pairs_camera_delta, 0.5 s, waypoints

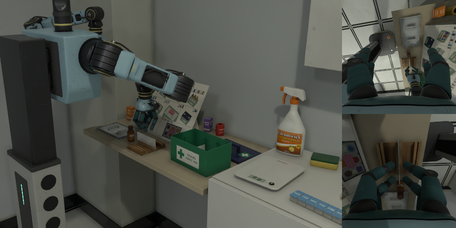R -110 58 1677, 1 95 30, -76 20 -62, 15, tips 19 -15 131, 19 15 131, -19 15 131, -19 -16 131. L -338 -233 1757, 0 95 31, 84 -17 52, 112, tips 19 66 131, 19 -66 131, -19 -66 131, -19 66 131. Base. Camera 669, 0 -95 -31

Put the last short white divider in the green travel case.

R: position x=+0 y=+41 z=+13 rotation rx=+0.2 ry=-0.6 rz=+0.0 grip=-1 thumb thumb_x=+0 thumb_y=+0 thumb_z=+0 index index_x=+0 index_y=-1 index_z=+0 middle middle_x=+0 middle_y=+0 middle_z=+0 ring ring_x=+0 ring_y=+1 ring_z=+0 | L: position x=+1 y=+0 z=-1 | base forward=+0 left=+0 turn_left=+0.0
